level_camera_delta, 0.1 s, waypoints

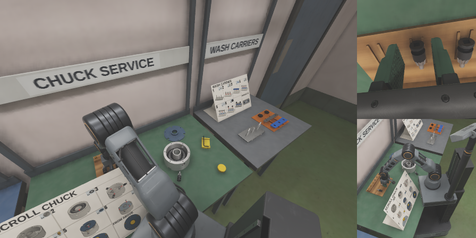R -349 708 422, 1 100 0, -85 1 -53, 38. Base. Head -59 41. Camera 765, 0 65 76, 100 0 0

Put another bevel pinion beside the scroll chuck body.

R499527504501501500500 B500500500 E501500
